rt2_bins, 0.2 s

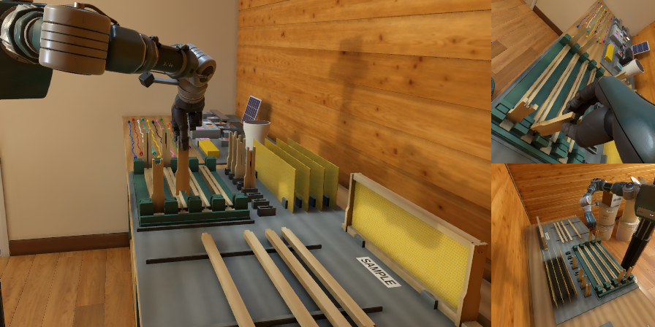R 373 -238 1076, 6 1 -100, 20 98 2, 4, tips 16 34 124, 24 54 125, 7 53 126, -10 42 56, -22 42 51. Base. Camera -58 -1281 1323, 49 84 -25, 87 -50 3

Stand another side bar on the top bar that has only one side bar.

0 128 129 125 128 126 129 255 128 128 128 128 128 128 128 128 128 128 129 128 128 128 128 128 128 128
